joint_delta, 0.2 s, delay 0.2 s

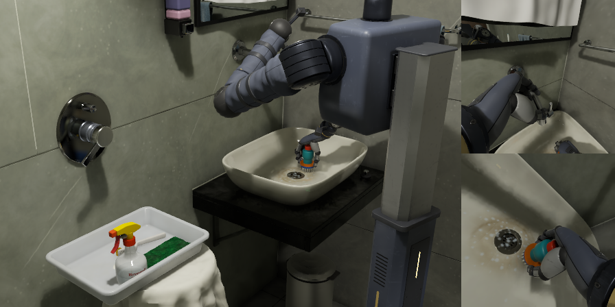R joints 26 43 -56 82 32 -35 27, 534 -256 774, 0 0 -100, 96 28 0, 50, tips 16 14 124, 21 79 125, 5 79 125, -13 73 122, -27 75 109. L joints 58 6 -53 103 20 -74 80, 573 -138 1213, 22 -64 -74, -97 -3 -26, 20, tips 15 -23 124, 16 -72 126, 6 -43 74, -10 -40 66, -22 -39 59. Torso joints 811. Base. Camera -911 1148 1622, 75 -54 -38, -58 -81 0

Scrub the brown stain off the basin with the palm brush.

R568413480394518492466485t501525496i499485498m501491498l500500500 L500500500499501502499499t500500500i500500500m500500500r500500500l501500500 B500500500
